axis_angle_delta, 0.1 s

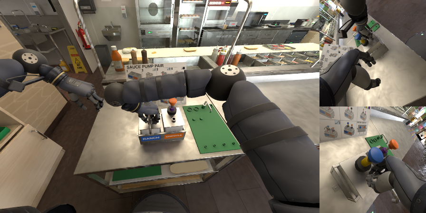R 444 75 160, -5 -1 -100, 58 -81 -2, 14, tips 15 34 123, 21 62 124, 3 63 125, -12 57 122, -28 59 109. L 438 322 233, -1 0 -100, -10 100 0, 44, tips 15 -17 124, 23 -76 126, 6 -77 125, -10 -40 66, -21 -39 59. Base. Camera 128 4 564, 71 4 -70, 6 -100 0

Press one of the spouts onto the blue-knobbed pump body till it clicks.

right position: 0.0 0.0 -1.1; rotation: 0.01 0.96 0.28 0.7; gripper: 0.0; thumb: 0.5 3.4 -1.7; index: -0.1 -1.8 -0.7; middle: 0.1 -1.2 -0.4; little: 0.0 0.0 0.0
left position: 0.3 0.0 -0.1; rotation: -0.06 1.00 0.06 0.2; gripper: 4.4; thumb: 0.0 0.1 0.0; index: 0.0 0.0 0.0; middle: 0.0 0.0 0.0; ring: 0.0 0.0 0.0; little: 0.0 -0.1 -0.1
base: 0.0 0.0 0.0
